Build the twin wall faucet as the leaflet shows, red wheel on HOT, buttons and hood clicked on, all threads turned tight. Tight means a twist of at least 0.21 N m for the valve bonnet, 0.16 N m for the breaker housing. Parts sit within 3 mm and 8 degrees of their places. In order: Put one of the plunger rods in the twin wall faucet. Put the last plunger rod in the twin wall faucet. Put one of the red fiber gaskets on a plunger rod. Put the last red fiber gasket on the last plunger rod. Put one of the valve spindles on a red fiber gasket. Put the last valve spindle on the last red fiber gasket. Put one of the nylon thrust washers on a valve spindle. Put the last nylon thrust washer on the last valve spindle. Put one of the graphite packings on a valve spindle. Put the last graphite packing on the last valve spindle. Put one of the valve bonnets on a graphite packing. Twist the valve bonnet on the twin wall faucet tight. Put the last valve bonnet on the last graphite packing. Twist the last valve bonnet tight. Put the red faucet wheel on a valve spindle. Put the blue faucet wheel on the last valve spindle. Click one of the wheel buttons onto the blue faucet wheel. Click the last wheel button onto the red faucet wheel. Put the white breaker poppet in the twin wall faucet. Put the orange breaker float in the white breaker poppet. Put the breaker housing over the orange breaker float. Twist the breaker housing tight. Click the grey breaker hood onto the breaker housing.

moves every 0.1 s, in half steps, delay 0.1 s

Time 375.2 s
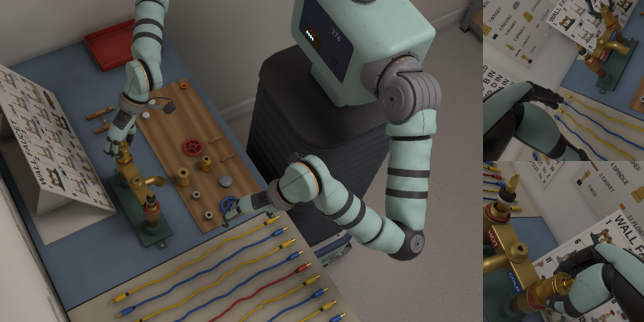C559 R461821443501600500429501429023t511522604i520557605m505558605e481773535 L534803393500600500598500518080t513510603i518411604m503410605e617799382

R502494500500610502500t502511498i499493499m500494499
R502496500502610502500t500504499i500498499m500498499e531496406
R502496500502602500500t499500500i500500499m500501500
R504494503502564502500t500500499i500501500m500501500
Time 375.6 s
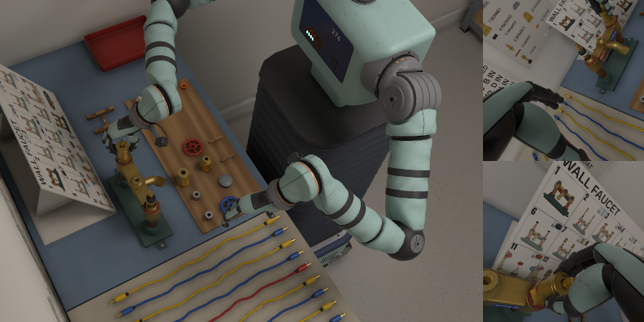C559 R461821443501600499400501505025t512520605i520558606m505558605e486773518 L534803393500600500598500518080t513510603i518411604m503410605e617799382

R504496503502516502500t501499500i500502500m500502500
R501496504500458500500t501498500i500502500m500502500
R501496506500414500500t500496500i500504500m500503499
R501496504500396502500t500497500
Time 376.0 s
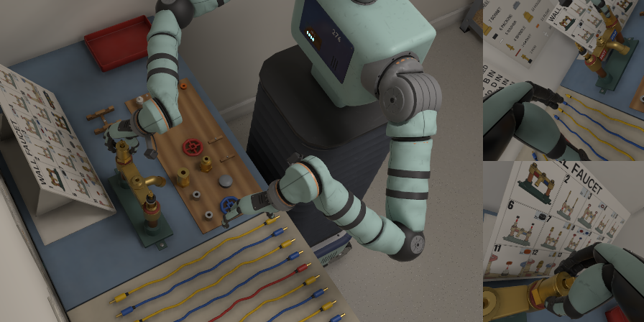C559 R461820443501600500402501518029t512519604i521561606m505562606e487773514 L534803393500600500598500518080t513510603i518411604m503410605e617799382

R499498504500390500500t500497500i500501500m500501500
R500498502500390500500t501499500i499499500m500499500e480492576
R500496502498390500500t501500500
R500496502498390500500
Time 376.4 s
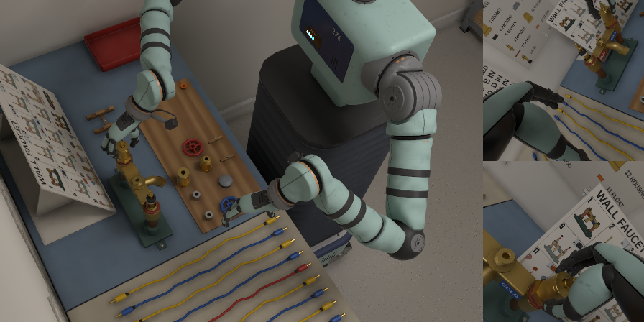C559 R461821443500600501419501441035t512516604i520563606m505563605e481773532 L534803393500600500598500518080t513510603i518411604m503410605e617799382

R499496504498390498500
R497496504498392498500
R498496502498392500500t500502500i500496499m500498500
R500496500498390498500t500505500i500494499m500496500
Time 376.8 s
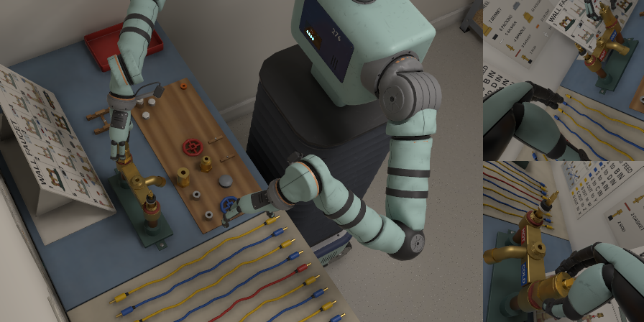C559 R461821443500600501490501401033t512516604i520562606m505563605e480772537 L534803393500600500598500518080t513510603i518411604m503410605e617799382

R502496500498398498500i500495500m500496500
R504496501496438499500t500504500i500501500m500496500
R504496501498486500500t500507498i500497499m500497499
R502496502502542500500t502524492i499490497m500491496
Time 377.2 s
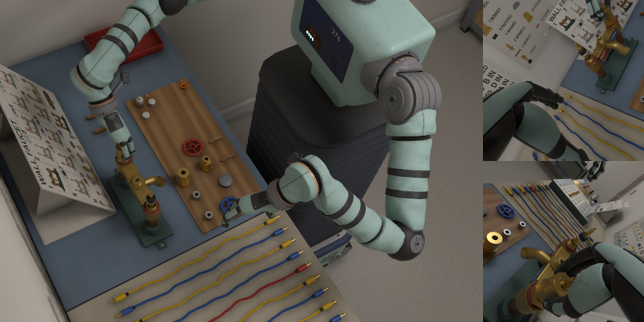C559 R461821443500600499555499417027t513518605i520559605m505559605e483773523 L534803393500600500598500518080t513510603i518411604m503410605e617799382

R501496504502588500500t504538482i498482494m500484493
R503496505500608500500t506541479i497480493m499482492
R504496503498610500500t506540479i497479492m499481491
R504496501498608500500t506539480
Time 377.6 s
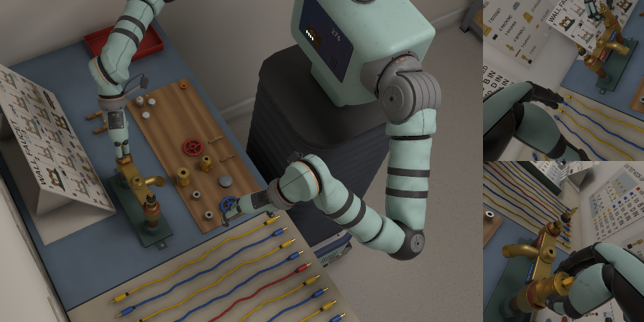C559 R460821443500600501504501400023t512522604i520557605m505558604e480772535 L534803393500600500598500518080t513510603i518411604m503410605e617799382

R504496501498608500500t505535483i498481493m500482492
R502496500500610500500t506532486i497483495m499484494
R502496500500610500500t506528489i497486496m499487495
R502496500500610502500t505524492i497488497m500489496
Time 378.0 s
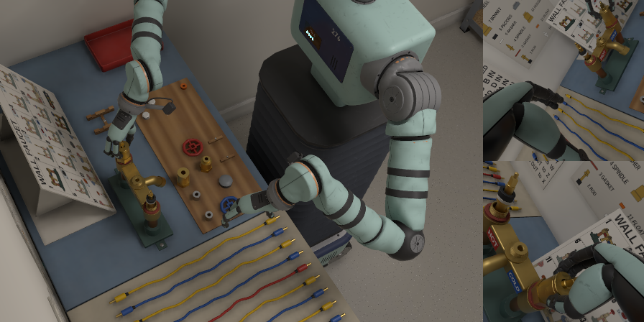C559 R461821443501600500429501430023t511522604i521557605m505558604e480770534 L534803393500600500598500518080t513510603i518411604m503410605e617799382

R502496500500610502500t503517495i499491498m500492498
R502496500502610500500t500506499i500497499m500497499
R502496502502602500500t499500500i501500500m499500500
R502494502502562502500t500499500i500501500m500501500
